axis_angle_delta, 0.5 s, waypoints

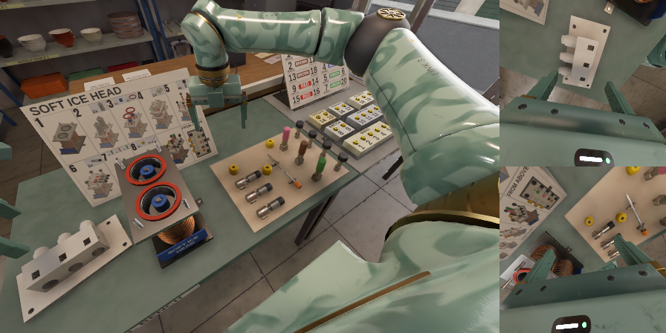R 537 -201 204, 0 1 -100, -45 -89 -1, 110. L 494 243 181, 1 -1 -100, -98 -20 -1, 88. Base. Camera 149 -42 519, 54 -35 -76, -54 -84 0

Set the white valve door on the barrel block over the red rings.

right position: 0.0 0.0 0.0
left position: -0.1 0.6 -12.9; rotation: 0.39 0.63 0.67 0.8
base: 0.0 0.0 0.0
